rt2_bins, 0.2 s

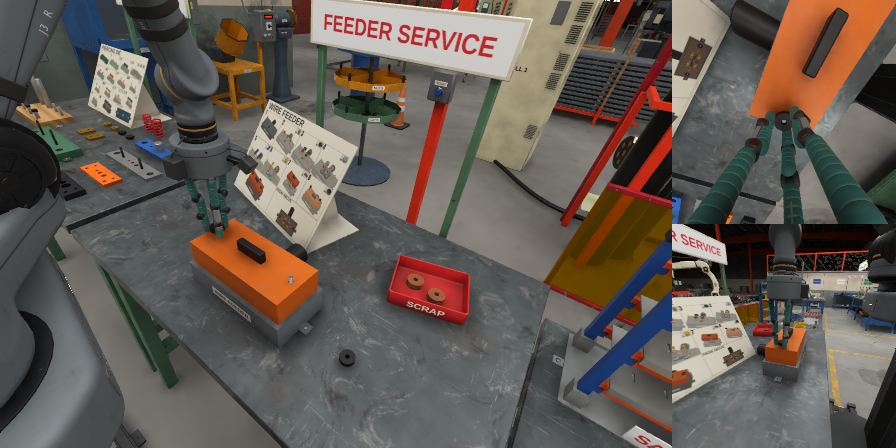R 412 257 957, 1 1 -100, -27 -96 -1, 27. Base. Camera 178 -286 1385, 60 53 -60, 70 -71 7

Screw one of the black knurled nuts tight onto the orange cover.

0 128 128 128 128 128 66 219 128 128 128
